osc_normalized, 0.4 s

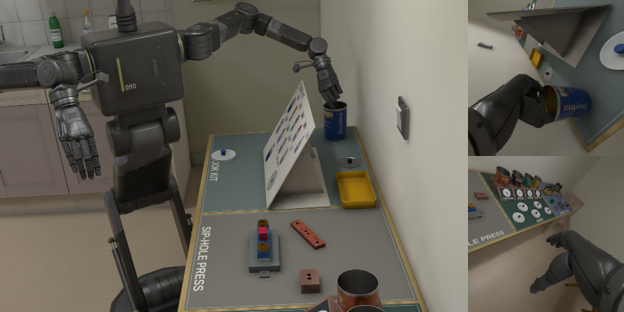R 536 -282 336, 0 1 -100, 100 0 0, 96, tips 15 -12 123, 21 106 124, 4 106 125, -13 107 122, -28 104 102. L 144 685 129, 28 34 -90, -77 64 0, 22, tips 15 -21 124, 15 -73 126, 6 -43 73, -10 -41 64, -21 -39 58. Base. Camera 1829 -467 925, -83 36 -43, 43 90 -8

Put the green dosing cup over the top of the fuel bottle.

[0.000, 0.000, 0.000, 0.000, 0.000, 0.000, -1.00, 0.000, 0.000, 0.000, 0.000, 0.000, 0.000, 0.000, 0.000, 0.000, 0.000, 0.000, 0.000, 0.000, 0.000, 0.000, -0.002, -0.001, 0.170, -0.055, 0.028, 0.028, 0.54, 0.000, 0.000, 0.000, 0.000, 0.000, 0.000, 0.000, 0.000, 0.000, 0.000, 0.006, 0.004, -0.002, 0.000, 0.006, 0.000, 0.000, 0.000]
